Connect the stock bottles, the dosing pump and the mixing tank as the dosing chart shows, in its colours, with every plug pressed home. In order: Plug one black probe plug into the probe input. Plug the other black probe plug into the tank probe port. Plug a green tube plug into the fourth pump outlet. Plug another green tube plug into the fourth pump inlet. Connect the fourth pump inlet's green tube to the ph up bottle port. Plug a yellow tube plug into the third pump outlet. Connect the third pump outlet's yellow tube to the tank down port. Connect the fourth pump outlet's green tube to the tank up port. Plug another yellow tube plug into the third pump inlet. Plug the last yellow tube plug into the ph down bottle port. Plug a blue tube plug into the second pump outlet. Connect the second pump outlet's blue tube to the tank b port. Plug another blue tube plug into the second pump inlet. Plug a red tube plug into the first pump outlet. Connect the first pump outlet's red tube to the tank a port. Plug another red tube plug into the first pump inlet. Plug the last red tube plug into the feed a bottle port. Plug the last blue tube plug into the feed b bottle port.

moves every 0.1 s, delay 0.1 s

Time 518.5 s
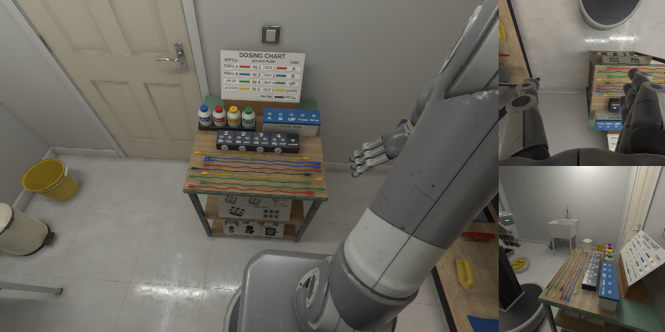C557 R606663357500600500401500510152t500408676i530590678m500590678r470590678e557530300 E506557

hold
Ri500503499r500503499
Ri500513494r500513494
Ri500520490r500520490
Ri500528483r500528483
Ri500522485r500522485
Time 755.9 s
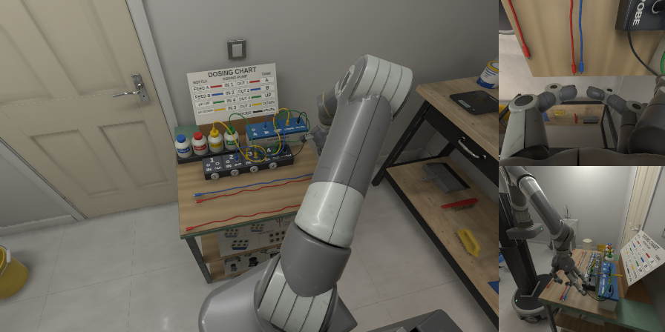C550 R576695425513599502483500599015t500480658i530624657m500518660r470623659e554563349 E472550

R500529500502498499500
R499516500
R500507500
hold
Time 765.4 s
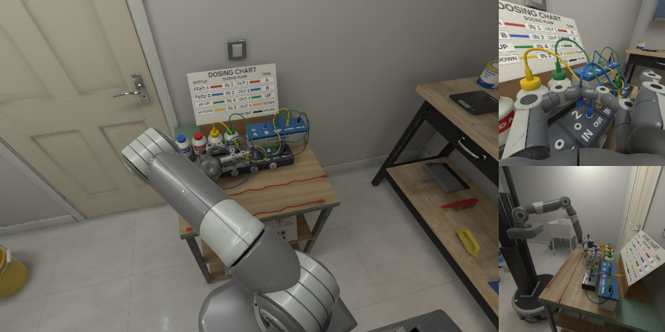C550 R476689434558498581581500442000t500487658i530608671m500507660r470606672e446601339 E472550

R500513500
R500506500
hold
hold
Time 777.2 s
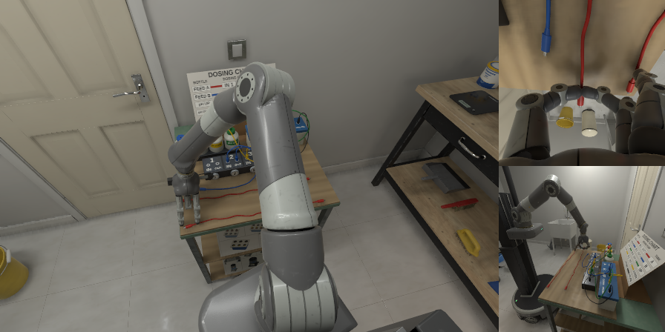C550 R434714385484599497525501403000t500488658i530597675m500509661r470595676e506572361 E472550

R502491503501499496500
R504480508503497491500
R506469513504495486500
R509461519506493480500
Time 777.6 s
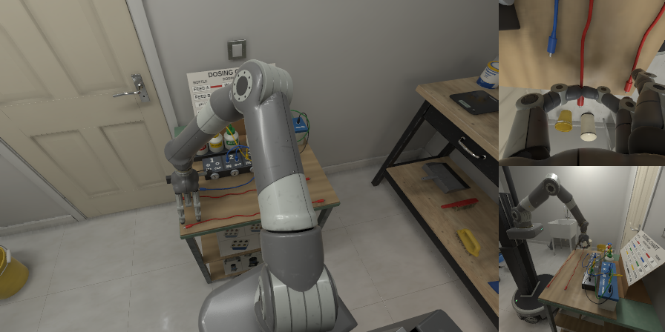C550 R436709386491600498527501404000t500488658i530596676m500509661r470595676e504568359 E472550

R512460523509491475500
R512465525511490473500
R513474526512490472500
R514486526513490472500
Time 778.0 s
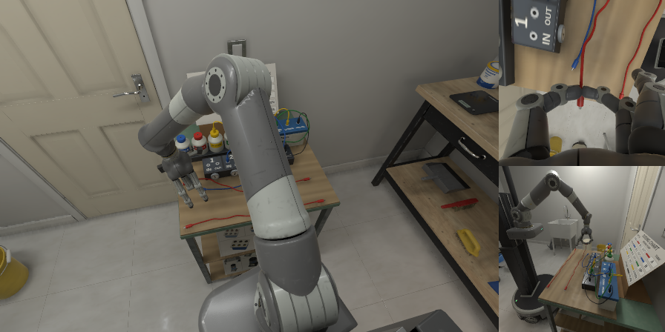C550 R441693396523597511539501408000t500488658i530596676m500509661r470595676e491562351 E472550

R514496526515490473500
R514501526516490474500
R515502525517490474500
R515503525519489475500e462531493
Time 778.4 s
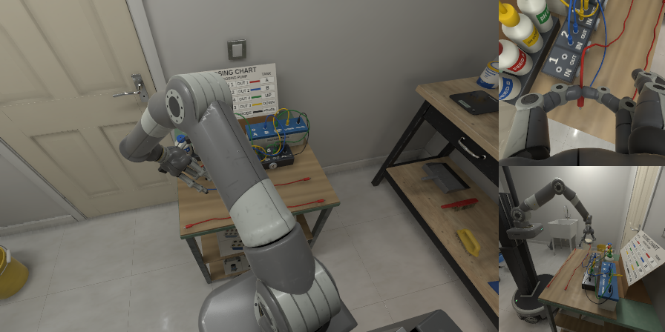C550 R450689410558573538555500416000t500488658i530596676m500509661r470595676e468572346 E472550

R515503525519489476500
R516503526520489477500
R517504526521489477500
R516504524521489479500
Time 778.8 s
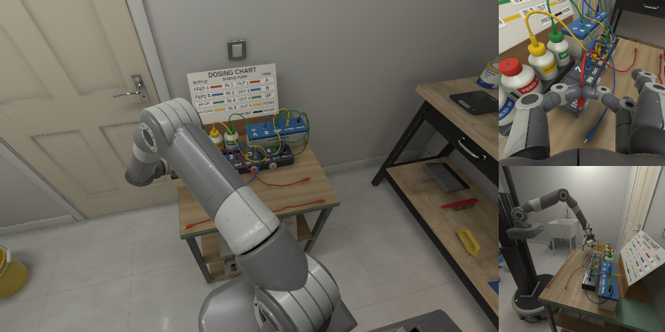C550 R457689421569535563567500426000t500488658i530596676m500509661r470595676e454587343 E472550

R514503522519490482500
R511504517515492486500e486541499
R508507512511494490500e492533500
R505509507507497495500
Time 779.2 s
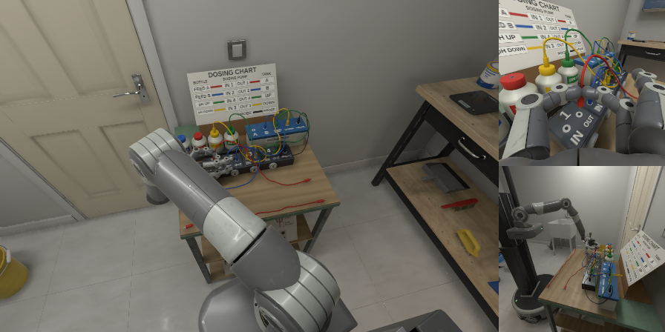C550 R462690429566504575575500434000t500488658i530596676m500509661r470595676e448601342 E472550

R502510502
R500508500
R501505500500499500500
hold
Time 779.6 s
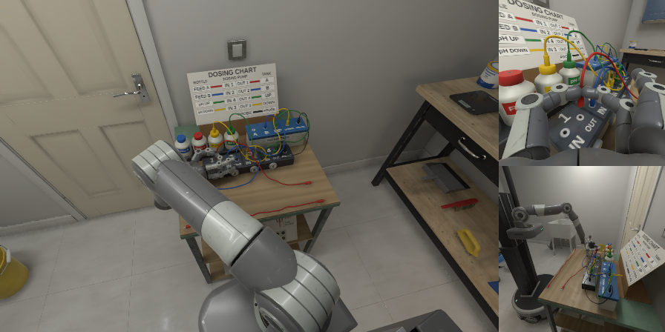C550 R463694431564496577577501436000t500488658i530596676m500509661r470595676e447608342 E472550

hold
hold
R500500500
hold
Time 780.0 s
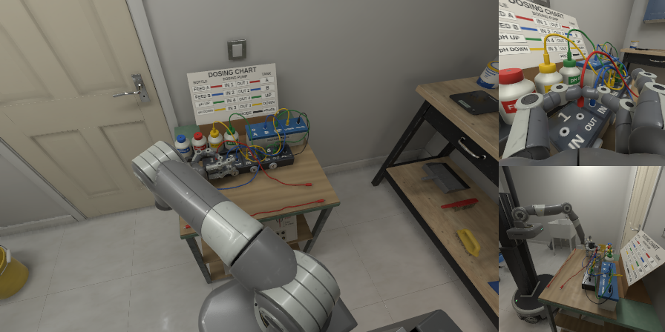C550 R463694431563497577578501437000t500488658i530596676m500509661r470595676e447609342 E472550

hold
hold
hold
hold
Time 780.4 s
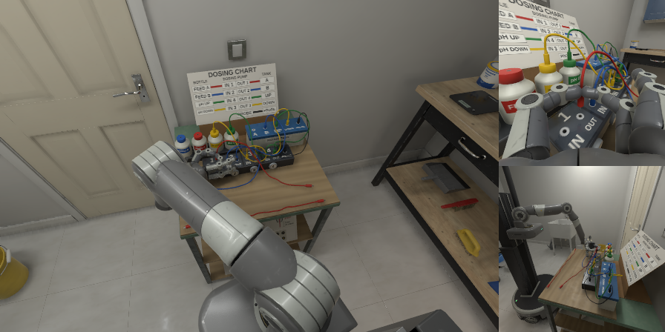C550 R463694431563497577577500437000t500488658i530596676m500509661r470595676e447609342 E472550

hold
R500501500
R500504500500500499500
R500507499
R500507499
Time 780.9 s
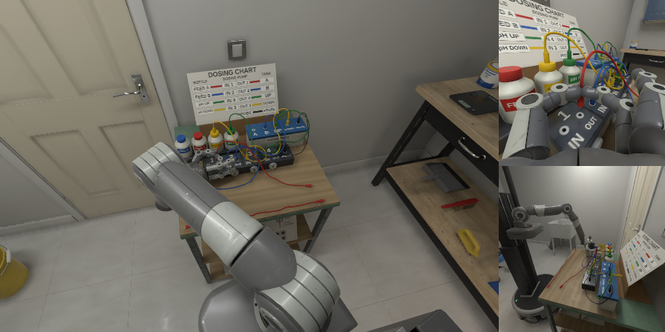C550 R463696431563496577577500437000t500488658i530596676m500509661r470595676e446610342 E472550

R500506500
R501507500
R501506500
R500505500
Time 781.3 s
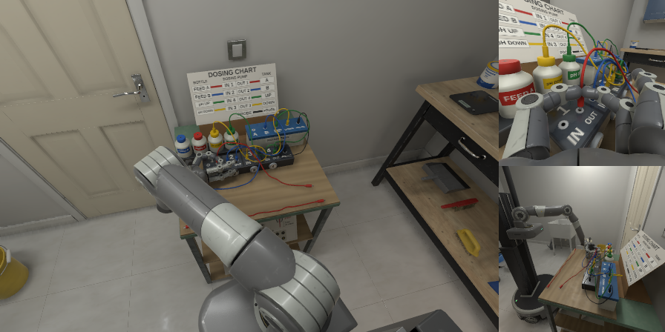C550 R463699431563496577577500437000t500488658i530596676m500509661r470595676e446613342 E472550

R499504500
hold
R499503498
R498503497
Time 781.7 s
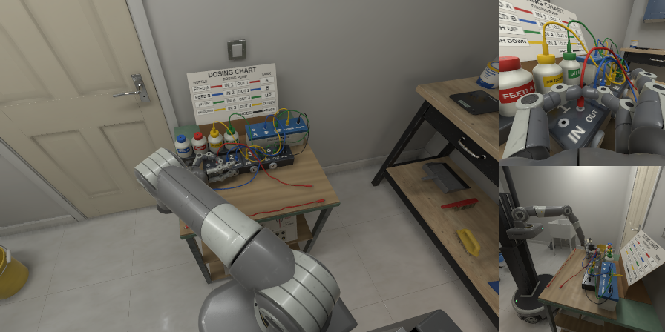C550 R463700431563496577577500437000t500488658i530596676m500509661r470595676e446615342 E472550

R497503496
R497504497
R497506497
R497508497
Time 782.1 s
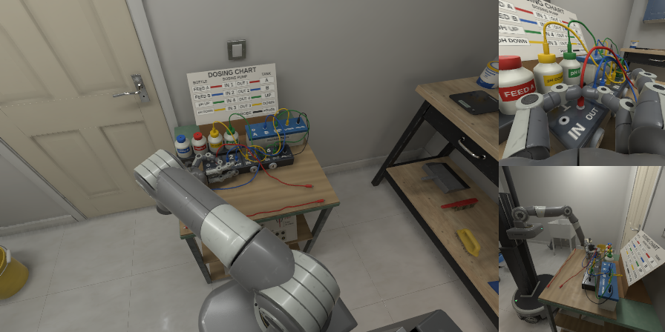C550 R462700431563495577577500437000t500488659i530596676m500509661r470595676e445615342 E472550

R497510497
R497508496
R497508496
hold
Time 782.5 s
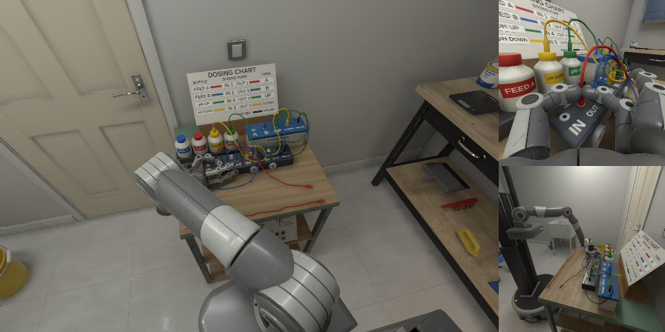C550 R462701431563495577578500437000t500488659i530596676m500509661r470595676e445617341 E472550

R498507496
R498505497t500517489i500499500m500473481
R499503498
hold
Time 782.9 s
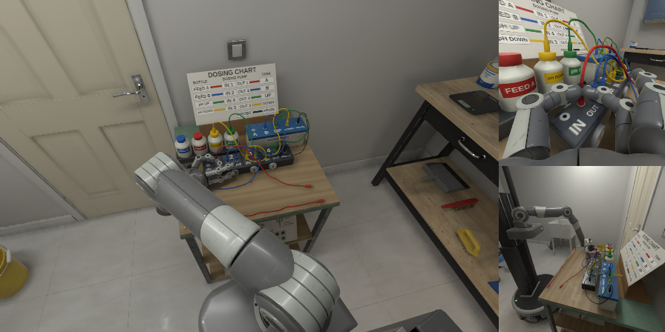C550 R462701430563495577578500437000t500489659i530595676m500509662r470595676e445617341 E472550

hold
R500502499t500517488m500473480
Rt500511491i500508497m500481486r500508496
Rt500500497i500517491m500496494r500520489
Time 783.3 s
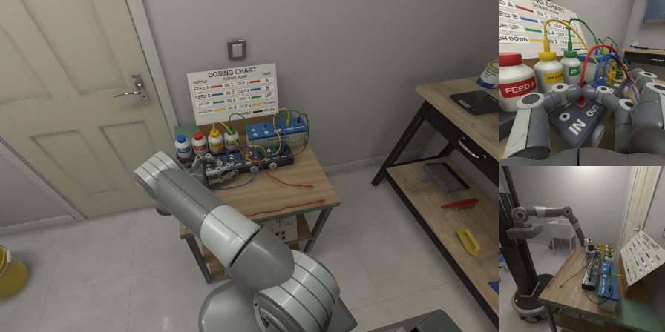C550 R462701430563495577578500437000t500489659i530595676m500509662r470595676e445617341 E472550

R499501498t500492500i500522487m500507498r500520488
R498501497t500490500i500520486m500510498r500516489
R496500495t500490500i500515489m500510500r500514489
R492497490t500495499i500509493m500505500
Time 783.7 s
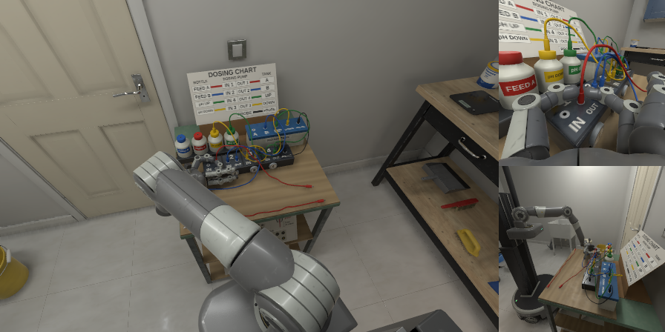C550 R462702429563496577578500437010t500482659i530618662m500516660r470616664e445616341 E472550

R487495484t500499499e495493493
R482495479i500501499m500499500
R482496476
R484494477499499501500
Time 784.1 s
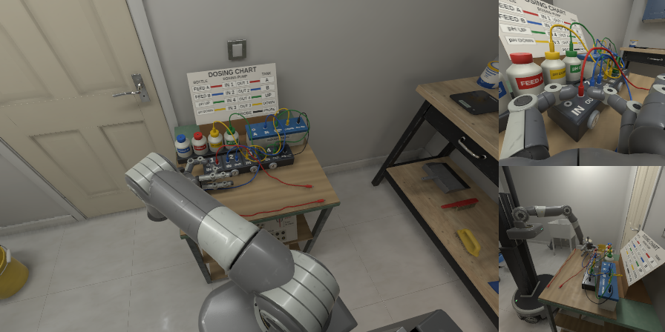C550 R455700422563496578578500437016t500479658i530624658m500518660r470624657e442614337 E472550

R489491479497498502500i500502498
R497486477493495505500
R503482474489491508500e511440497
R506480472486489509500e521433500
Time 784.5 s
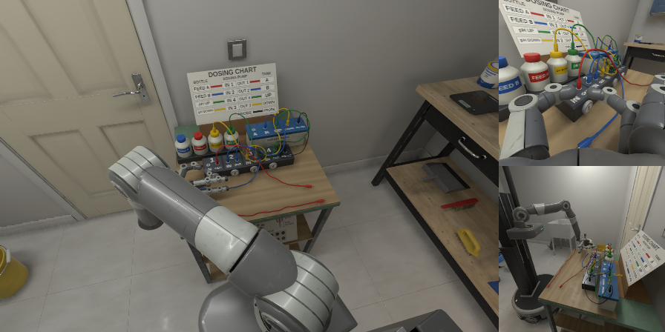C550 R452694410555509583583500445015t500479658i530623659m500518660r470624657e442595332 E472550

R509484470484488509500e534434508
R509486469482487509500e545437513
R511488469480486509500e551439509
R516492468477483508500e558440504
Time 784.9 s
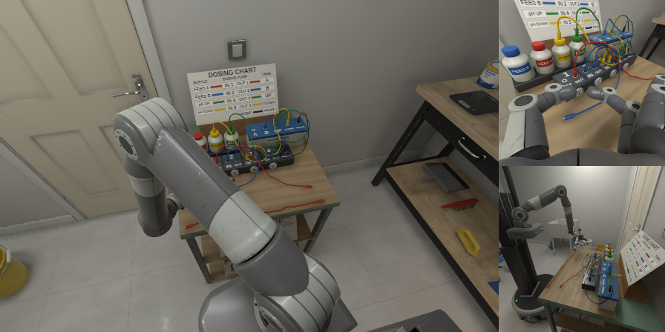C550 R454689398537534586592500460015t500479658i530623659m500518660r470624657e454574334 E472550

R520495467475481507500e566442500
R526496474475482506500
R531498485477484504500
R533499492479484502500
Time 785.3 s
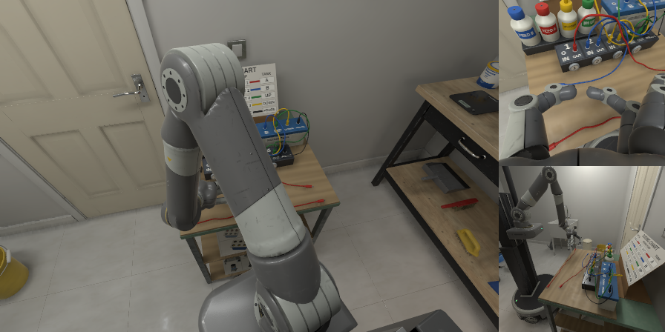C550 R465687385508568573599500490015t500479658i530623659m500518660r470624657e488545333 E472550

R536499498481484501500
R542499505483484500500
R546499511485484499500
R548499513486484498500
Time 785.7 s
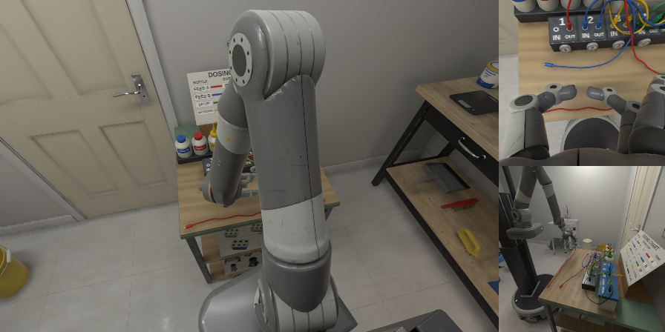C550 R479687384494583556599499511015t500479658i530623659m500518660r470624657e506537329 E472550

R549499514488483498500
R550499515489483497500
R556500517489482496500
R564500519488478495500
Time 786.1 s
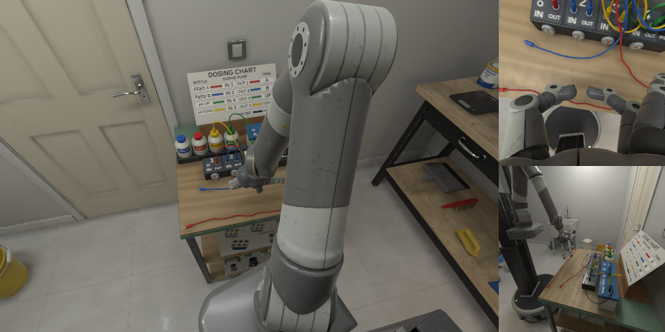C550 R504687390485592535592499540015t500479658i530623659m500518660r470624657e529534325 E472550

R571499520488476493500
R573499521488476492500
R570500521489476491500
R569500521490476489500
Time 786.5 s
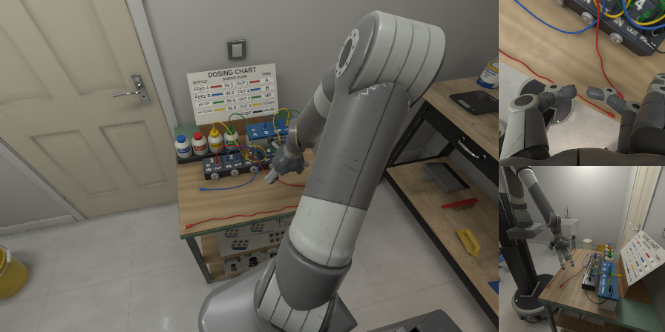C550 R531687396486598515573500568015t500479658i530623659m500518660r470624657e541538327 E472550

R564500520491476488500
R556501519492476487500
R544507516494477487500
R528516513495479487500
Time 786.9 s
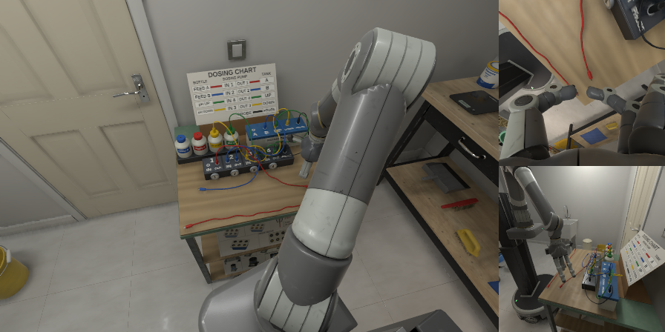C550 R560688404502600499540500592015t500479658i530623659m500518660r470624657e548548337 E472550

R514526508497483489500
R503534505499488492500
R499537503500493495500
R498536502
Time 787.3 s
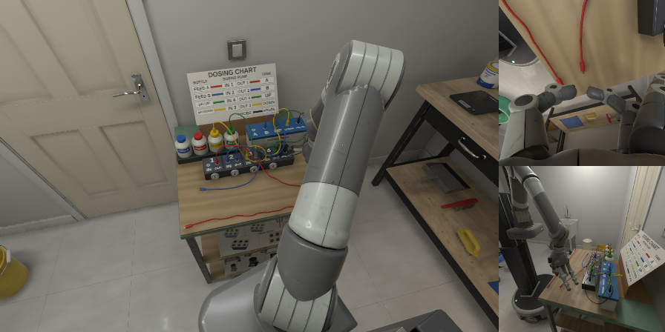C550 R564699406514599496522501598015t500479658i530623659m500518660r470624657e545554345 E472550

R498528501
R498516501
R499506501
R499502500
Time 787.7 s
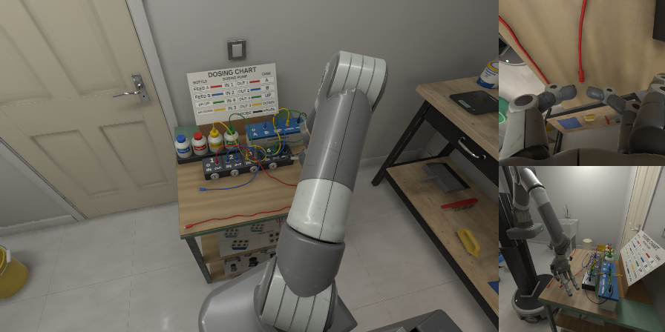C550 R564709406515599497521500598015t500479658i530623659m500518660r470624657e545561351 E472550

hold
hold
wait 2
R498501500
R496503500500499500500
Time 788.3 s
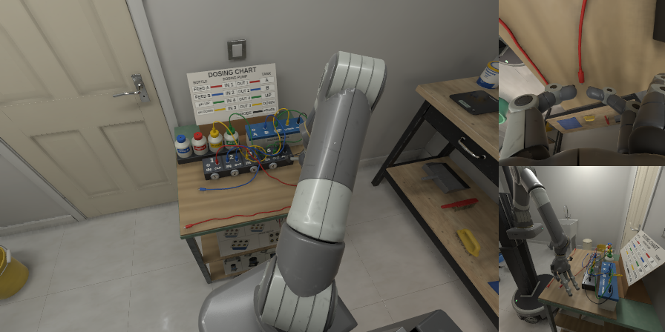C550 R564710406515599497521500598015t500479658i530623659m500518660r470624657e544561352 E472550

R493509501
R491514501
R492517500
R493517500
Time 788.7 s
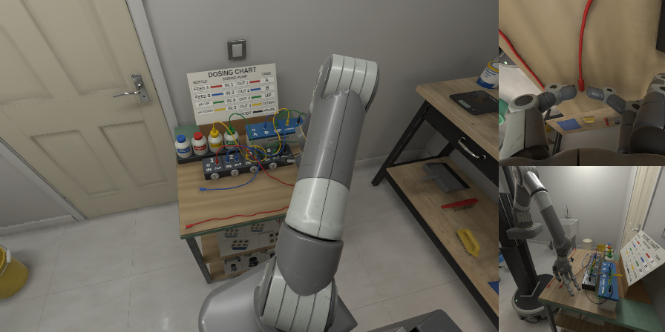C550 R561714407515599497520500598015t500479658i530623659m500518660r470624657e543563354 E472550

R496514500
R499510500t500504500i500502498m500496500
R500506500t500505500m500495500
hold
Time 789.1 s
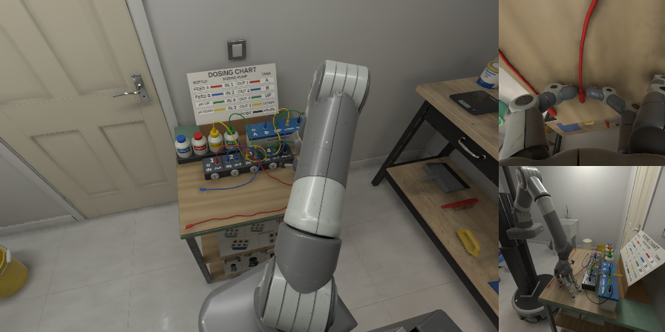C550 R559720407515599497520500598012t500481658i530623659m500516660r470624657e542568357 E472550

R500501500t500504500m500495500
Rt500504500m500495500
Rt500504500m500495500
Rt500504500m500495500
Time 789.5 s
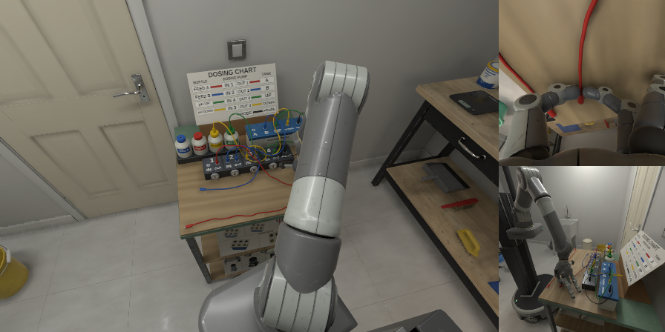C550 R559720407515599497520500598001t500485658i530622659m500510660r470624657e542568357 E472550

Rt500501499i500502498m500497499
Rt500504497i500500499m500493496r500496503
Ri500499501m500492495r500494505
Rt500505497i500498502m500492495r500494505
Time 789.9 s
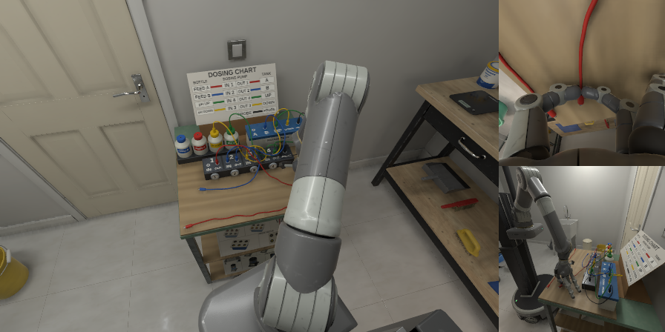C550 R559720407515599497520499598000t500487658i530621660m500509660r470622659e542568357 E472550

R500501499t500505497i500498502m500491495r500495504
Rt500506497i500497502r500494504
Ri500496503m500490494r500494504
hold
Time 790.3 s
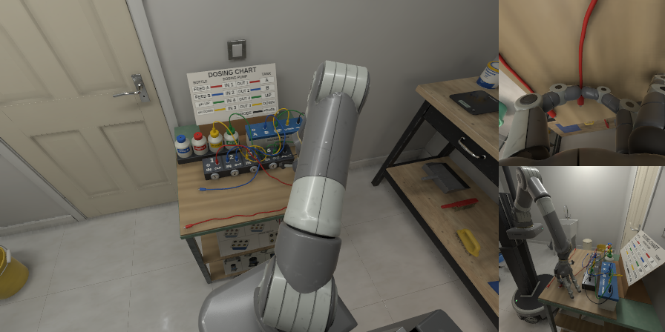C550 R559720407515599498520499598000t500487658i530621660m500509660r470615664e542568357 E472550

Rt500507496i500493505m500488493r500497503
Ri500492506r500497503
Rt500508495m500487492r500496503
hold
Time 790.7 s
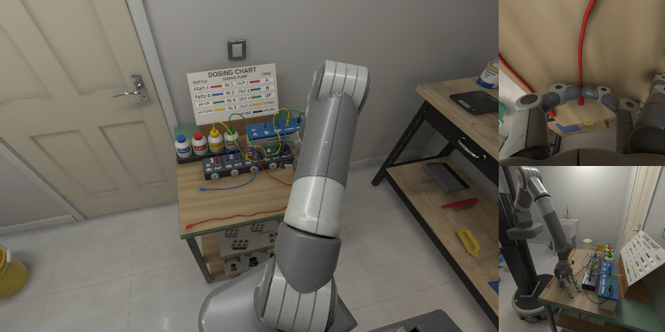C550 R559720407515599498520499598000t500487658i530619661m500509660r470612667e542568357 E472550

R500500499t500509495i500492506m500485491
R500498499r500498501
R500493500t500510494m500484490r500497501
R499488500i500492506m500483489r500497502
